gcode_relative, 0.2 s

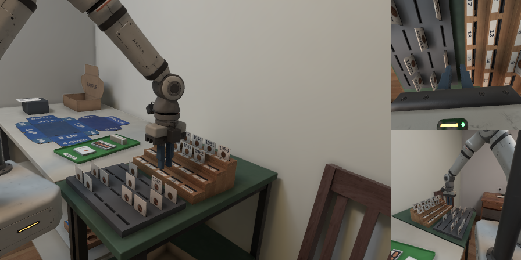R 288 440 918, 0 0 -100, 23 97 0, 17. Base. Camera 733 -135 1238, -50 82 -28, 84 54 8

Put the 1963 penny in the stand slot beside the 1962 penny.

G91 G1 X-4.4 Y-15.9 Z-10.9
